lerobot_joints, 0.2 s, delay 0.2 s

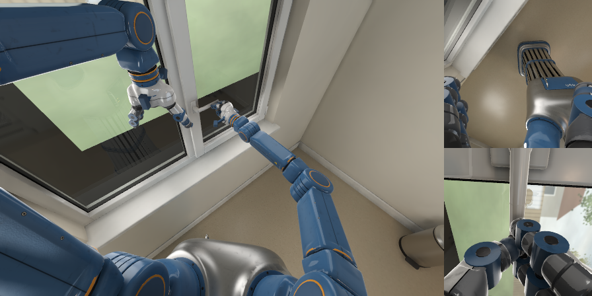R joints 24 105 81 66 57 0 -172, 727 113 1271, 70 71 0, 0 0 100, 0, tips 0 -3 113, 19 1 116, -19 1 116. L joints -6 4 4 101 -20 79 104, 392 215 1477, 0 0 -100, 0 -100 0, 115, tips 0 72 116, 15 -71 117, -15 -71 117. Torso joints 476. Camera 55 8 1805, 62 8 -78, 12 -99 0
{"right_j1.pos": 24.5, "right_j2.pos": 105.2, "right_j3.pos": 80.9, "right_j4.pos": 65.6, "right_j5.pos": 56.9, "right_j6.pos": 0.0, "right_j7.pos": -171.7, "right_grip.pos": 0, "right_thumb_x.pos": 0.0, "right_thumb_y.pos": -2.6, "right_thumb_z.pos": 113.2, "right_index_x.pos": 18.7, "right_index_y.pos": 1.2, "right_index_z.pos": 116.1, "right_middle_x.pos": -18.5, "right_middle_y.pos": 1.1, "right_middle_z.pos": 116.1, "left_j1.pos": -5.7, "left_j2.pos": 4.3, "left_j3.pos": 3.8, "left_j4.pos": 101.2, "left_j5.pos": -20.5, "left_j6.pos": 78.7, "left_j7.pos": 104.3, "left_grip.pos": 100, "left_thumb_x.pos": 0.0, "left_thumb_y.pos": 72.0, "left_thumb_z.pos": 115.6, "left_index_x.pos": 15.2, "left_index_y.pos": -70.7, "left_index_z.pos": 117.3, "left_middle_x.pos": -15.2, "left_middle_y.pos": -70.7, "left_middle_z.pos": 117.3, "t1.pos": 476.3}

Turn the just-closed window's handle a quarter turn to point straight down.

{"right_j1.pos": 24.2, "right_j2.pos": 105.2, "right_j3.pos": 80.6, "right_j4.pos": 65.0, "right_j5.pos": 56.9, "right_j6.pos": 0.3, "right_j7.pos": -171.5, "right_grip.pos": 13, "right_thumb_x.pos": 0.0, "right_thumb_y.pos": -20.6, "right_thumb_z.pos": 116.1, "right_index_x.pos": 16.7, "right_index_y.pos": 17.7, "right_index_z.pos": 117.0, "right_middle_x.pos": -17.9, "right_middle_y.pos": 21.0, "right_middle_z.pos": 117.6, "left_j1.pos": -5.7, "left_j2.pos": 4.3, "left_j3.pos": 3.8, "left_j4.pos": 101.2, "left_j5.pos": -20.5, "left_j6.pos": 78.7, "left_j7.pos": 104.3, "left_grip.pos": 100, "left_thumb_x.pos": 0.0, "left_thumb_y.pos": 72.0, "left_thumb_z.pos": 115.6, "left_index_x.pos": 15.2, "left_index_y.pos": -70.7, "left_index_z.pos": 117.3, "left_middle_x.pos": -15.2, "left_middle_y.pos": -70.7, "left_middle_z.pos": 117.3, "t1.pos": 476.3}
